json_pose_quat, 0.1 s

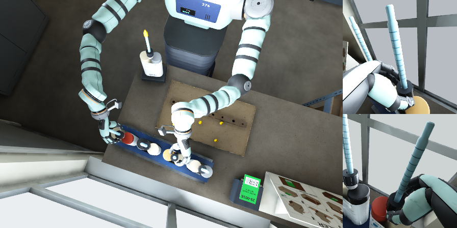R 705 -144 244, -1 46 -89, 100 -1 -1, 35, tips 12 15 104, 18 63 105, 3 63 105. L 720 103 245, 49 -31 -82, -53 -85 0, 36, tips 13 -15 105, 17 -64 105, 4 -64 105. Base. Camera 721 90 1061, -20 -7 -98, -31 95 0
{"right": {"position": [0.705, -0.144, 0.244], "rotation": [0.170, -0.692, -0.682, -0.164], "gripper": 0.035, "thumb": [0.012, 0.015, 0.104], "index": [0.018, 0.063, 0.105], "middle": [0.003, 0.063, 0.105]}, "left": {"position": [0.720, 0.103, 0.245], "rotation": [0.084, 0.916, -0.264, 0.289], "gripper": 0.036, "thumb": [0.013, -0.015, 0.105], "index": [0.017, -0.064, 0.105], "middle": [0.004, -0.064, 0.105]}, "base": [0.000, 0.000, 0.000]}

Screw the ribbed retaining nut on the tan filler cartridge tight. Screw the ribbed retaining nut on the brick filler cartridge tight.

{"right": {"position": [0.707, -0.144, 0.245], "rotation": [0.196, -0.570, -0.785, -0.139]}, "left": {"position": [0.719, 0.100, 0.244], "rotation": [0.033, 0.948, -0.108, 0.298], "gripper": 0.037, "thumb": [0.013, -0.014, 0.105], "index": [0.017, -0.065, 0.106]}}
